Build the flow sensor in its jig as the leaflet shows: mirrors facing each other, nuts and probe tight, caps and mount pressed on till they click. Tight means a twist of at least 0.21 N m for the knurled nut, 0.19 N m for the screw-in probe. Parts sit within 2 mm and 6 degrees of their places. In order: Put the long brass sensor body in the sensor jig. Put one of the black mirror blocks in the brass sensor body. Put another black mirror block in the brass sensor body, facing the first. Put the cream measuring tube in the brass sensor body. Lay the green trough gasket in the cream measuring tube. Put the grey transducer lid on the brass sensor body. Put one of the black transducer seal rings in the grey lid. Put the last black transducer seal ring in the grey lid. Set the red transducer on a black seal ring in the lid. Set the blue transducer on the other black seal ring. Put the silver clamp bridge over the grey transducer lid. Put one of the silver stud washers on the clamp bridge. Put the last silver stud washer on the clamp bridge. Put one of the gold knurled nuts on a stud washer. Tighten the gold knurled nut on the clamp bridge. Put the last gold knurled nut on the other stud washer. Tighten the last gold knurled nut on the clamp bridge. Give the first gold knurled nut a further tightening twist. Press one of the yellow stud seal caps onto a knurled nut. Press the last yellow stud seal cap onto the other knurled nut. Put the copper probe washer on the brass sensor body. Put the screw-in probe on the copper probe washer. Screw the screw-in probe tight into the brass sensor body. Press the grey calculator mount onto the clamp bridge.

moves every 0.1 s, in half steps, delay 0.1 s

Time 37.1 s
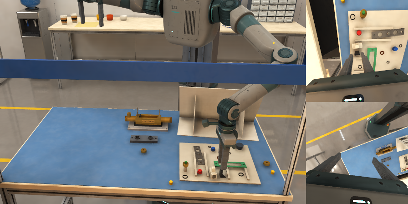C527 R416595677500600500583500444128e400562753 L572706507501600500494500600032e637606553

L500510503502502501500
L500520503500504503500
L500528503
L500524503
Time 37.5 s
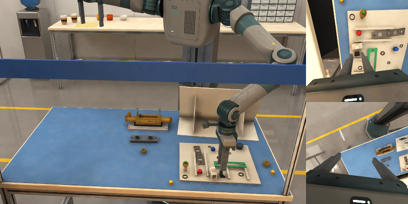C527 R416595677500600500583500444128e400562753 L572709507500600500496500600032e636608554

L500516503
hold
hold
L502498501
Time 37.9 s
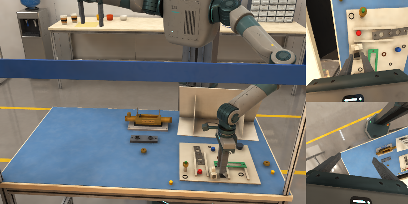C527 R416595677500600500583500444128e400562753 L572711508499600500496500600032e636609554

L502498501500500500486
hold
hold
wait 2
L502498501500500500495
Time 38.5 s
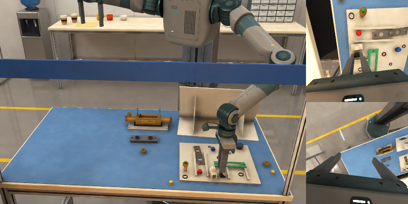C527 R416595677500600500583500444128e400562753 L572711508499600500496500600022e635609554

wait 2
L502482501
L499464504500502500500
L494432513500510500500
L484408528500524500500
L471398554500544500500
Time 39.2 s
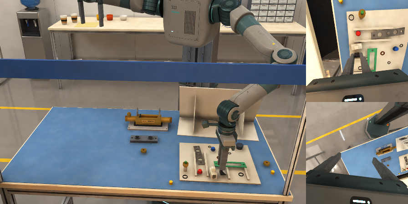C527 R416595677500600500583500444128e400562753 L571704508499600500499500600022e638604553

L457406576501564498500
L445420597501580498500
L437434606501590498500e489474488
L434448614501596498500e476482485
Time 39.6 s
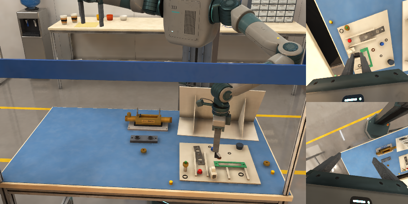C527 R416595677500600500583500444128e400562753 L564689521500600499537501593022e640599552

L431458617503598500500e464488483
L430466621503600500500e453496481
L429470623502602501500
L430474621500604500500
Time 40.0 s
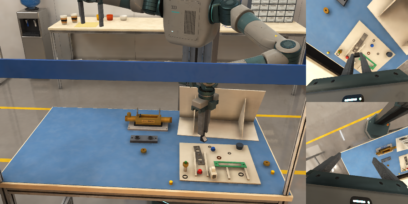C527 R416595677500600500583500444128e400562753 L552681541500600500582500558022e634597550

L430474621500602500500
L430474621501602498500
L428474620501602498500
L430474621501602498500e393500481
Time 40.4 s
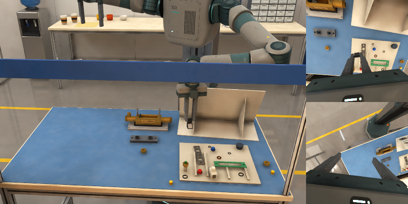C527 R416595677500600500583500444128e400562753 L539677561500600499600500500022e620598546

L430476621502602501500e385494485
L430478621502602501500e377498491
L430484621502602501500e369500497
L430490621500602500500
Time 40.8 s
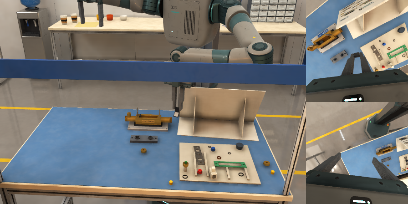C527 R416595677500600500583500444128e400562753 L526673582500600500582500443022e599598544

L430500621500602500500
L431514620500600500500
L435530615500598500500
L442554603502586501500
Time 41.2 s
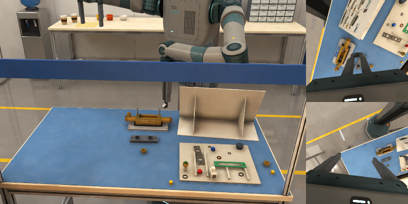C527 R416595677500600500583500444128e400562753 L514674602500600500535500406022e574600548

L452574585500572503500
L470586558500548503500
L485586534500528503500
L497572513
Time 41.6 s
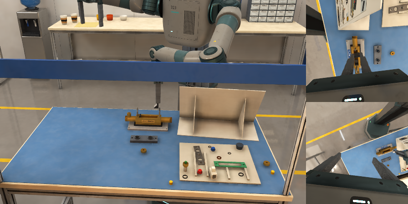C527 R416595678500600500583500444128e400562753 L506687616500600500496500400022e562608554

L502554504
L502532501
L502518501500500500500
L502508501
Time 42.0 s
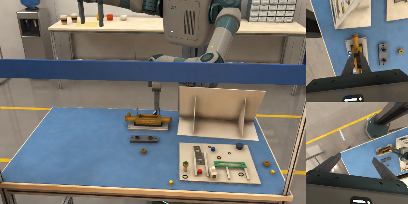C527 R416595677500600500583500444128e400562753 L505696617499600500492500400022e562612556

hold
hold
hold
hold
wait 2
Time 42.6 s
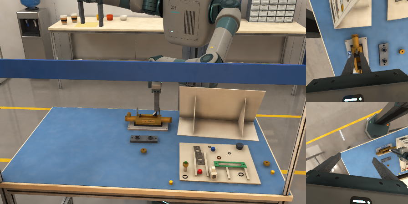C527 R416595677500600500583500444128e400562753 L505697617500600500492500400022e562613556

L504498498
hold
hold
L504498501
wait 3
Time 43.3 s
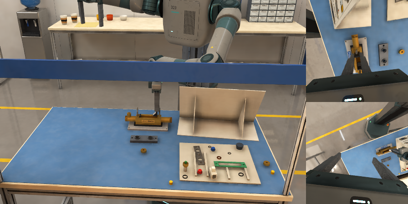C527 R416595677500600500583500444128e400562753 L505697616500600500492500400022e563612556

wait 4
L503506500
L501512498
L501514498
L500516500
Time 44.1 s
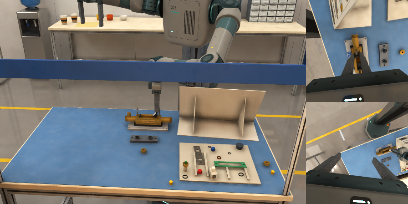C527 R416595677500600500583500444128e400562753 L505698616500600500492500400022e563613556

L502522501
L503530503
L503536500
L503536500
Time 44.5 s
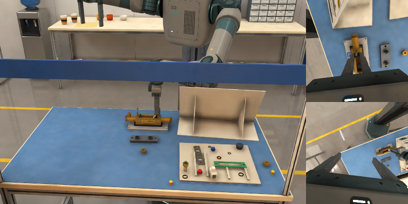C527 R416595677500600500583500444128e400562753 L505703616500600500492500400022e563616557

L503530500
L503520503
L502510501
hold
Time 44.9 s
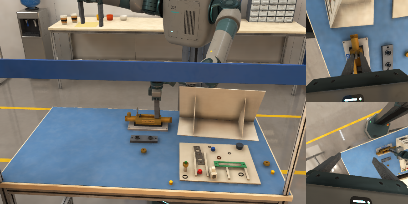C527 R416595677500600500583500444128e400562753 L505708616500600500492500400022e563618558

hold
hold
L502502501499500502514
L502502501499500502507
hold
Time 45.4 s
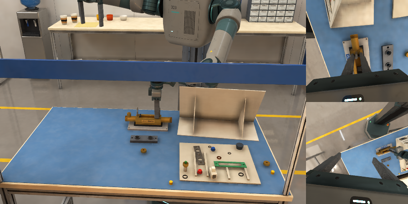C527 R416595677500600500583500444128e400562753 L505708616500600500492500400031e563619558

L503500500502500501500
L503492500
L503478500
L502454501
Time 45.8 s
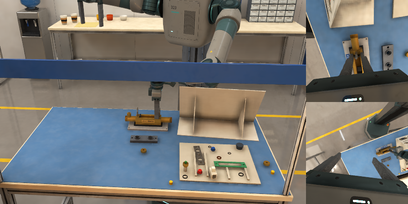C527 R416595677500600500583500444128e400562753 L505707616500600500492500400029e564618558

L502430501
L503416500
L505414497
L513426485500492500500
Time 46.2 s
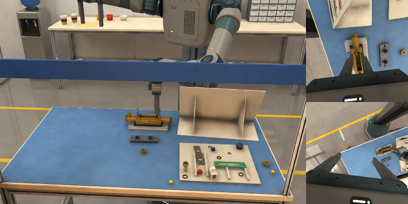C527 R416595677500600500583500444128e400562753 L505696616499600500492500400029e563611555

L525446461500482500500
L540468434500470500494
L553490406500458500500
L563506391501450498500
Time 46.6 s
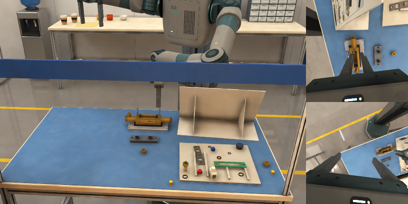C527 R416595678500600500583500444128e400562753 L509687609499600500504500400023e573605550

L568516382501446498500
L568522382500446500500
L569522380500446500500
L568522382500446500500
